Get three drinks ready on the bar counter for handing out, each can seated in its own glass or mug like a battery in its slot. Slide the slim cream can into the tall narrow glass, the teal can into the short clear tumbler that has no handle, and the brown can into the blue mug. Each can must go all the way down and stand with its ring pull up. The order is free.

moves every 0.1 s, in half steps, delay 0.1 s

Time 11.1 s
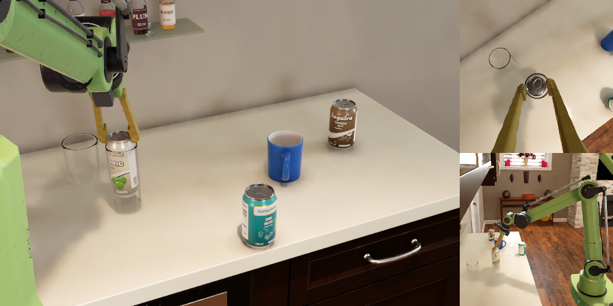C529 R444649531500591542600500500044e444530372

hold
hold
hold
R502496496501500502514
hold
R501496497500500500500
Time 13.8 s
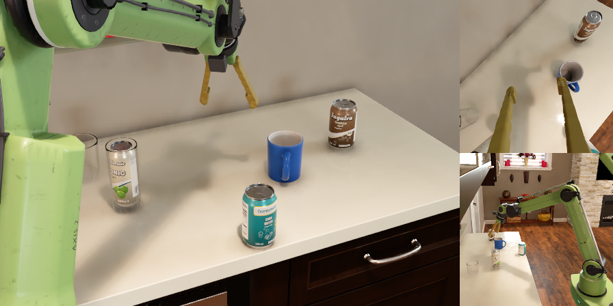C529 R504643564509590543598501478090e462543405

R601510553503512498500
R600508551503510498500
R600510551503510498500
R598510552503512498500
R599510554503512498500
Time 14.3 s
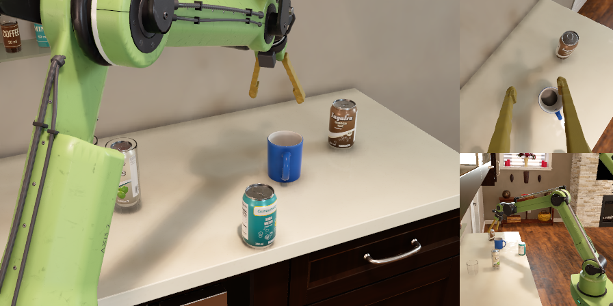C529 R531646579514589544595501469090e474555420

R599510554503510498500
R600510551503510498500
R598510552503510498500
R589508548503510498500
R575506540503510498500
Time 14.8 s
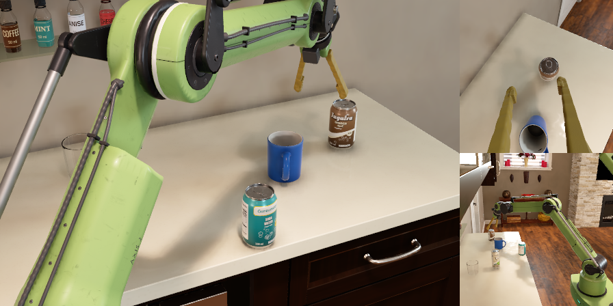C529 R557649593518588543592501460090e487574436

R554504527
R532502516503504498500
R515498506
R504498500
hold
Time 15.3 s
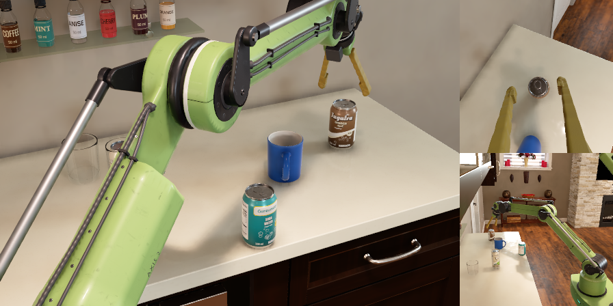C529 R567651599521588543590501456090e491582441

hold
R502514499
R503532501500500500494
R503552501
R503560501
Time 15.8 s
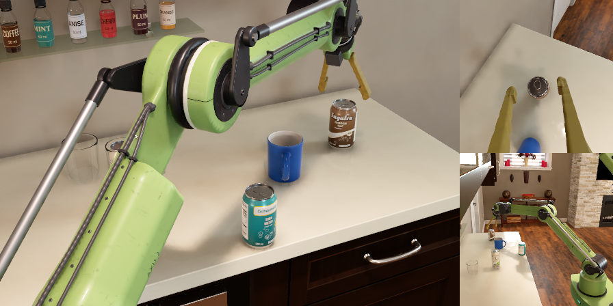C529 R568656599521587544590500456090e492584441

R504550500
R504534500
R501514497
R501504497499500498500
hold
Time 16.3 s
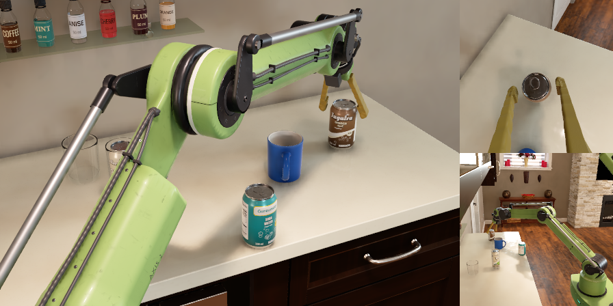C529 R568666600521587544590500456084e492586443

hold
R502496499500500500469
hold
hold
hold
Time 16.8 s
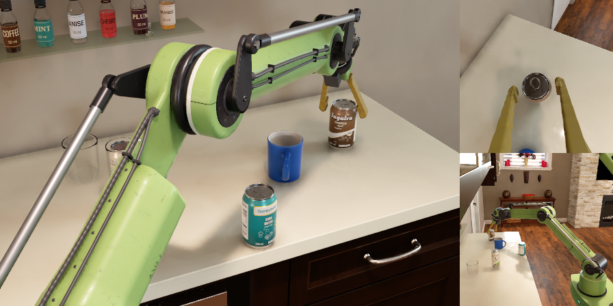C529 R568666600522587543590499456076e492586443

R501498497
hold
hold
hold
hold
